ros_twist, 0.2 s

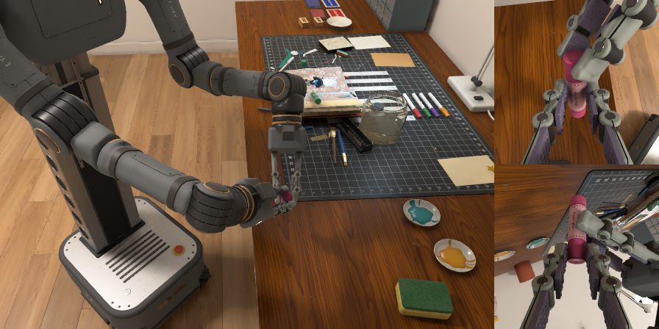R 616 91 154, 3 83 -56, -85 32 43, 21. L 600 124 125, 44 -51 -74, -76 -65 -2, 20. Camera 928 -361 755, -49 54 -68, 74 67 0

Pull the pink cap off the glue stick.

right_twist: {linear: {x: 0.015, y: -0.015, z: 0.035}, angular: {x: 0.00, y: 0.00, z: 0.00}}
right_gripper: {position: 0.000}
left_twist: {linear: {x: 0.000, y: 0.000, z: 0.000}, angular: {x: 0.00, y: 0.00, z: 0.00}}
left_gripper: {position: 0.000}
